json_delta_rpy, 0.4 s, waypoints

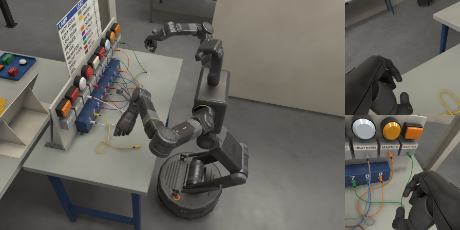R 447 -322 279, 21 27 -94, 78 -63 0, 11, tips 18 29 106, 18 66 107, 7 44 74, -10 40 66, -21 39 60. L 426 330 228, 36 -3 -93, -10 -100 0, 12, tips 17 -28 106, 18 -66 107, 7 -44 74, -10 -40 66, -22 -39 60. Base. Camera 64 1138 1299, 8 -68 -73, -98 -20 8

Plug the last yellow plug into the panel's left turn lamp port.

{"right": {"position": {"x": -0.2, "y": -0.2, "z": 0.0}, "rotation": {"roll": 0.0, "pitch": 0.0, "yaw": -0.4}, "thumb": {"thumb_x": 0.0, "thumb_y": -0.1, "thumb_z": 0.0}, "index": {"index_x": 0.0, "index_y": -0.1, "index_z": 0.0}, "middle": {"middle_x": 0.0, "middle_y": 0.9, "middle_z": -0.7}, "ring": {"ring_x": -0.1, "ring_y": 0.2, "ring_z": -0.3}, "little": {"little_x": 0.3, "little_y": -0.1, "little_z": -0.1}}, "left": {"position": {"x": -0.7, "y": -4.1, "z": -27.2}, "rotation": {"roll": 0.0, "pitch": -0.7, "yaw": 29.0}, "thumb": {"thumb_x": 0.3, "thumb_y": 0.6, "thumb_z": 0.1}, "index": {"index_x": -0.5, "index_y": -0.5, "index_z": 0.0}, "middle": {"middle_x": 0.0, "middle_y": -0.1, "middle_z": 0.2}, "ring": {"ring_x": 0.0, "ring_y": 0.1, "ring_z": 0.0}, "little": {"little_x": 0.2, "little_y": 0.0, "little_z": 0.0}}, "base": {"forward": 0.0, "left": -0.2, "turn_left": 0.0}}
